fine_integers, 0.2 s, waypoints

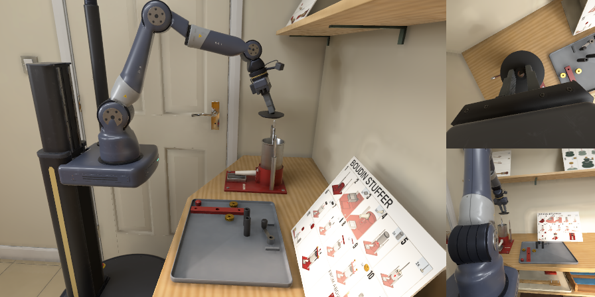R 629 77 329, 40 -6 -91, -16 -99 0, 24. Base. Camera 507 -1006 546, -5 94 -33, 100 6 2
62898,7694,32894,30317,-2403,6394,2394,0,0,0

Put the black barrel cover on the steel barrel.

64609,10796,33104,30367,-1735,6667,102,-18,-2,0
